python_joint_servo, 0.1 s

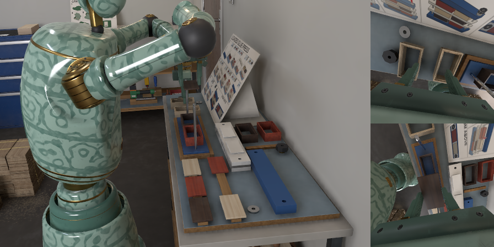R joints 127 18 -88 110 149 -111 40, 409 -21 215, 0 0 -100, 100 -2 0, 47. L joints 119 58 -107 132 121 -96 101, 412 225 75, 0 -1 -100, -1 -100 1, 66. Torso joints 196. Base. Camera 279 -1198 572, 8 92 -39, 99 -11 -5
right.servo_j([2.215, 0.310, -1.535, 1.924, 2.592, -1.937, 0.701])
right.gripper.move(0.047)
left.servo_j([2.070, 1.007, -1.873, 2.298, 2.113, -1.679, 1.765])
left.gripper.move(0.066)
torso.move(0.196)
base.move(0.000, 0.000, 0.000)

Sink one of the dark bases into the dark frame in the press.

right.servo_j([2.140, 0.200, -1.558, 1.884, 2.469, -1.868, 0.726])
right.gripper.move(0.040)
left.servo_j([2.070, 1.006, -1.872, 2.298, 2.114, -1.679, 1.765])
